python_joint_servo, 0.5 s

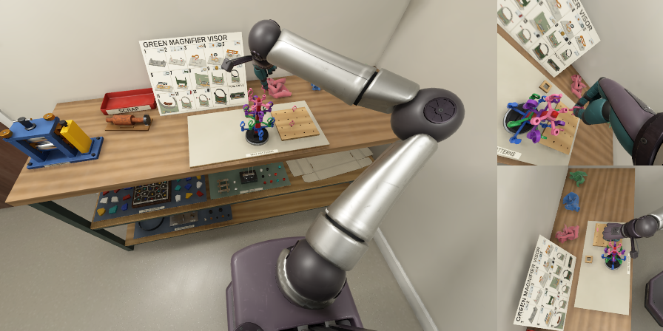R joints 48 52 97 89 -91 75 39, 621 7 238, 8 -28 -96, 100 7 6, 0, tips 15 41 124, 17 51 125, 6 44 66, -10 42 59, -21 40 53. Torso joints 627. Base. Camera 14 143 642, 57 -8 -82, -13 -99 0
arm.servo_j([0.834, 0.915, 1.691, 1.549, -1.581, 1.313, 0.681])
arm.gripper.move(0.000)
arm.move_thumb(0.015, 0.041, 0.124)
arm.move_index(0.017, 0.051, 0.125)
arm.move_middle(0.006, 0.044, 0.066)
arm.move_ring(-0.010, 0.042, 0.059)
arm.move_little(-0.021, 0.040, 0.053)
torso.move(0.627)
base.move(0.000, 0.000, 0.000)

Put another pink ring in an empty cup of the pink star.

arm.servo_j([0.858, 0.928, 1.691, 1.583, -1.597, 1.278, 0.714])
arm.move_thumb(0.016, 0.047, 0.123)
arm.move_index(0.018, 0.044, 0.123)
arm.move_ring(-0.010, 0.041, 0.059)
arm.move_little(-0.020, 0.040, 0.054)
